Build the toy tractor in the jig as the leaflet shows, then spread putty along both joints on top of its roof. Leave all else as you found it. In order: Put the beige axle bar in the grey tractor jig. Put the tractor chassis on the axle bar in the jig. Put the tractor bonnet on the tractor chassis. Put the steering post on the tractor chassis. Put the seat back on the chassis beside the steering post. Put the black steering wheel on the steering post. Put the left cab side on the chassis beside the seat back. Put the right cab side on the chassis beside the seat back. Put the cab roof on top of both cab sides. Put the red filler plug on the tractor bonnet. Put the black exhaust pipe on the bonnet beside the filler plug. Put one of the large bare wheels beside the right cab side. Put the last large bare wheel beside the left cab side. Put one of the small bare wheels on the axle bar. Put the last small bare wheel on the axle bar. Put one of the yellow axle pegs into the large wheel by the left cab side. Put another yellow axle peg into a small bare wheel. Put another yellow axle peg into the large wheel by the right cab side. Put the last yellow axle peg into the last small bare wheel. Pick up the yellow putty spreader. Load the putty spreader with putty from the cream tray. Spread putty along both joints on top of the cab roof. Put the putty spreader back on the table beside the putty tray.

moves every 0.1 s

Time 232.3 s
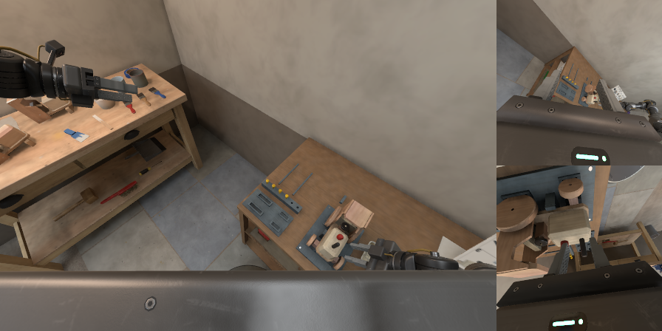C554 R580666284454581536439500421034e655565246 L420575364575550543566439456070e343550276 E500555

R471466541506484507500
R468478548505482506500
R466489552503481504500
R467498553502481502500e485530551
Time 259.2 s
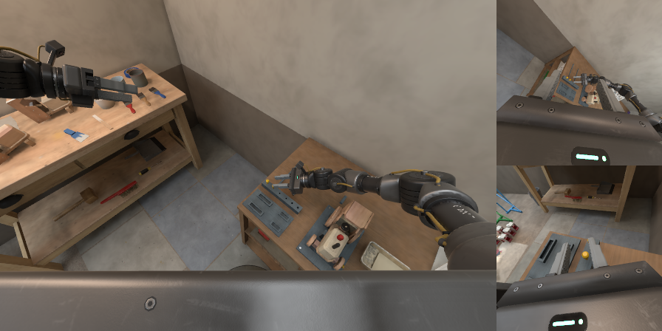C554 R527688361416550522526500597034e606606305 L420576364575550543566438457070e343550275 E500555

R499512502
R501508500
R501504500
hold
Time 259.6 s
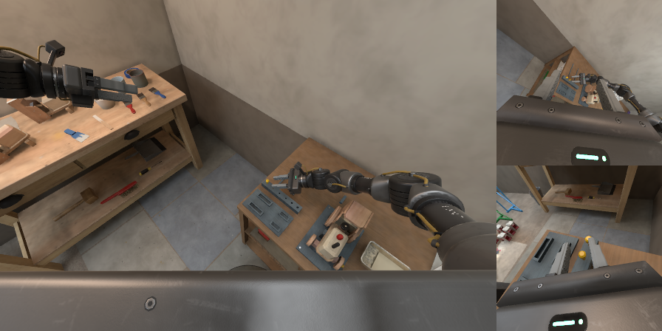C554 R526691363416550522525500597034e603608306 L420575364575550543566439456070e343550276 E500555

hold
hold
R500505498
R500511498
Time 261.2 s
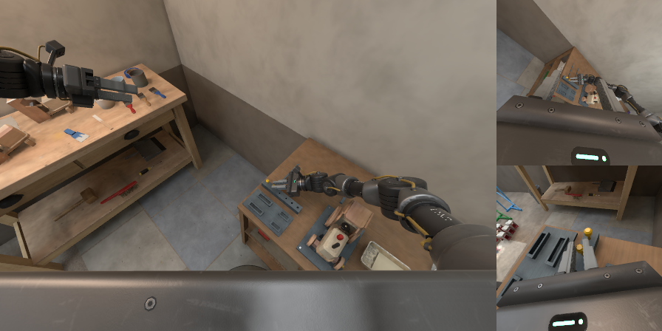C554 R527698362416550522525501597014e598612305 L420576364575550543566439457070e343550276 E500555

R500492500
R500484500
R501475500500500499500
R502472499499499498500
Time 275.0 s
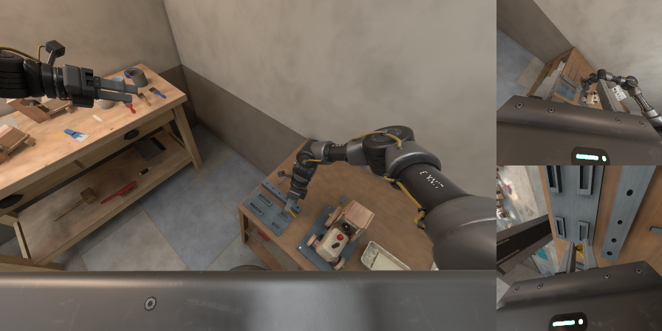C554 R541697329482588457544546577014e582590326 L420576364575550543566439457070e343550276 E500555

R518516459480500478500
R515515462482501480500
R510511470487501484500
R507507479491500490500
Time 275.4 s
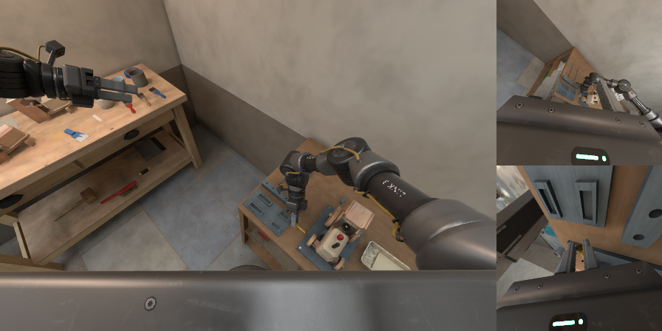C554 R548703314504577437558550565014e563599324 L420576364575550543566439457070e343550276 E500555

R507504486495500495500
R508502489
hold
R502500498
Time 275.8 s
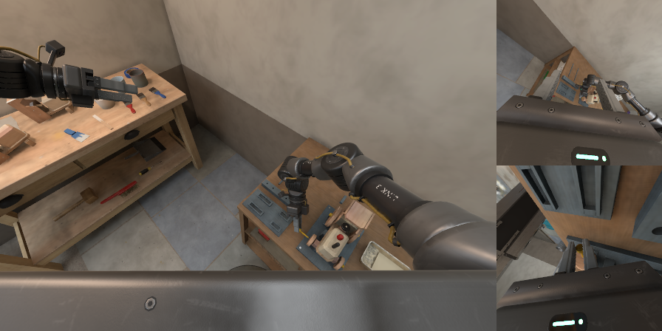C554 R550704310508574434560550563014e562601322 L420576364575550543566439457070e343550276 E500555

hold
hold
R500500500
R500500500501500501500
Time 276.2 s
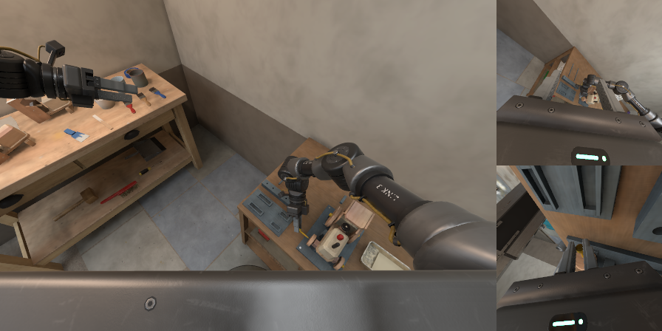C554 R550704310507574434560550563014e562601322 L420576364575550543566438457070e343550276 E500555

R501500501502501502500
R501499503503503503500
R501499504504505504500e527497499
R500498504505505505500
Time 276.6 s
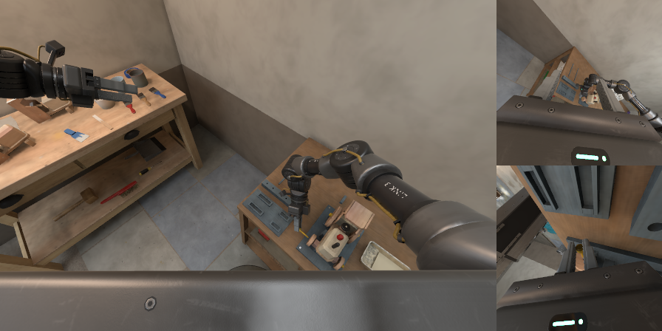C554 R550704311503577436560550563014e569600323 L420576364575550543566438457070e343550276 E500555

R499499503504504504500
R499499502502502503500
R499500501501501501500
hold
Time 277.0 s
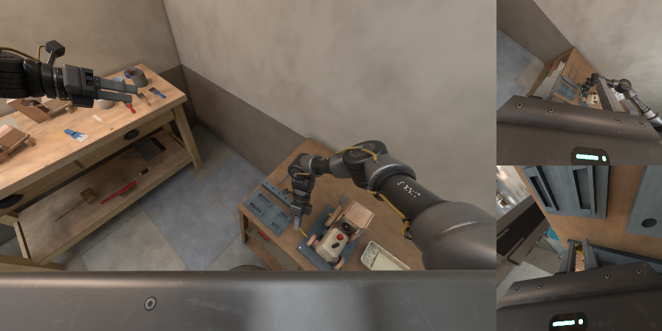C554 R550703312497579439560550562014e575599323 L420575364575550543566439457070e343550276 E500555

R500499500
hold
hold
hold
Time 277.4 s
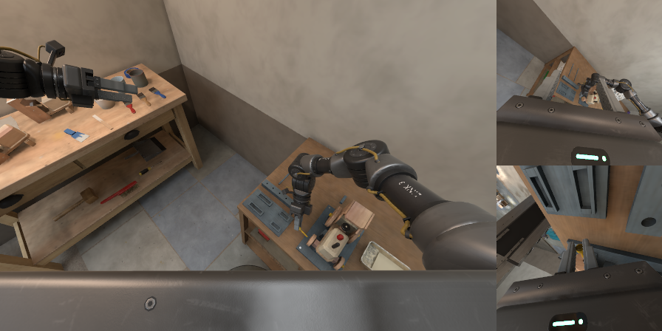C554 R550703312497580440561549562014e575599323 L420576364575550543566439457070e343550276 E500555

hold
R500501499
hold
hold
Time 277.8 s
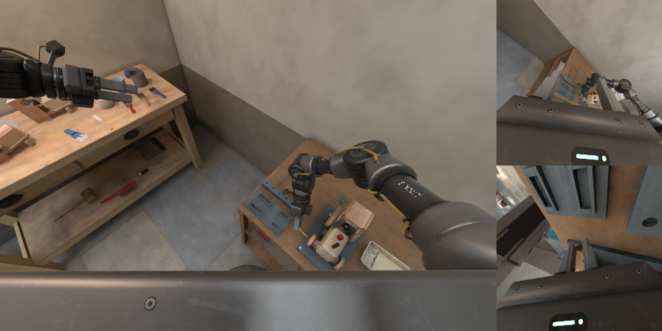C554 R550703311497580440561549562014e575599322 L420576364575550543566439457070e343550276 E500555

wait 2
R502500499
R503499498
R504499497
R504499497
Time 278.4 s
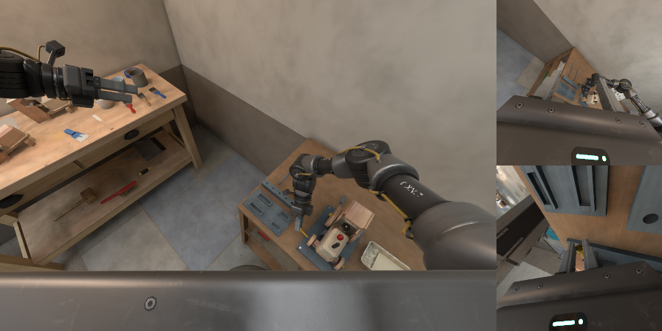C554 R551703311497580440561549562014e577599322 L420576364575550543566438457070e343550276 E500555

R504500496
R504500495
R505500495
R505500495
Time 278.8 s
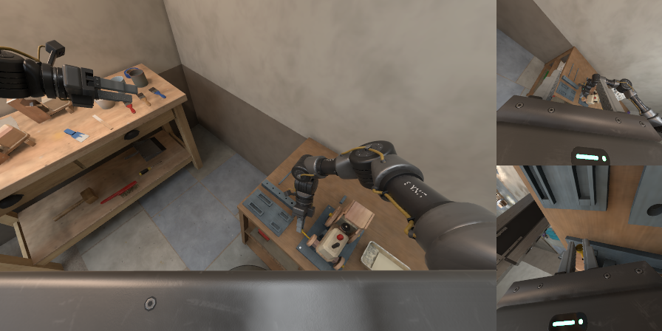C554 R552703309497580440561549562014e579598322 L420576364575550543566438457070e343550276 E500555

R500500500
hold
hold
hold
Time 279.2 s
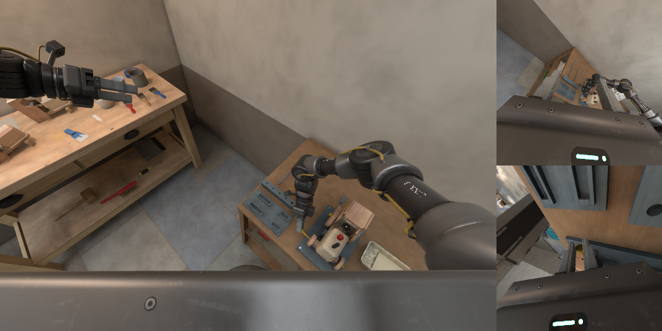C554 R552703310497580440561549562014e579599322 L420576364575550543566439457070e343550276 E500555

hold
hold
R501500499
R502500498
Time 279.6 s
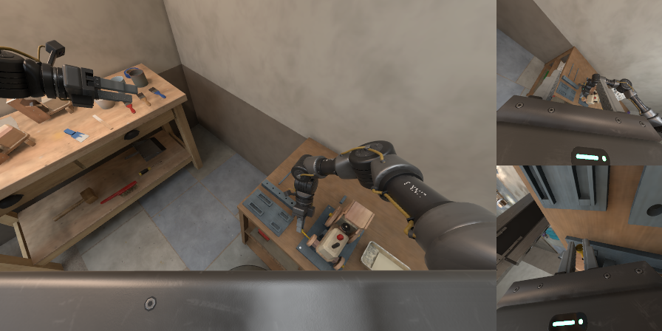C554 R552703309497580440561549562014e579599322 L420576364575550543566438457070e343550276 E500555

R504500496
R506500495
R500500500500500500500
hold
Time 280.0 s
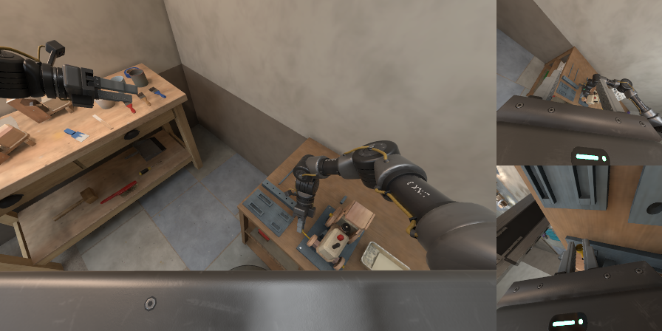C554 R553703309496580440561549562014e581598322 L420576364575550543566438457070e343550275 E500555

R500501499
hold
hold
hold
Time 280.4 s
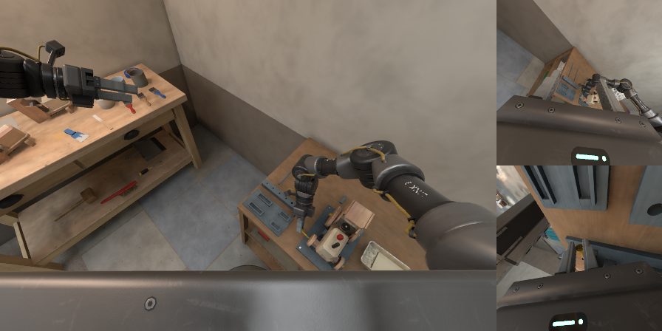C554 R552703309497580440560549562014e580598322 L420576364575550543566438457070e343550276 E500555

R501500500499500500500
R500501501498499498500
R498502502497498496500
R496502502495496495500
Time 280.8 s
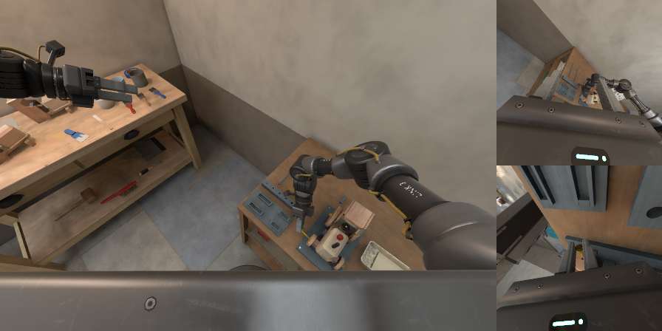C554 R552703310498579438561550562014e575599322 L420575364575550543566439457070e343550276 E500555

R496501503495496495500
R497500502
R499500501499499498500
hold
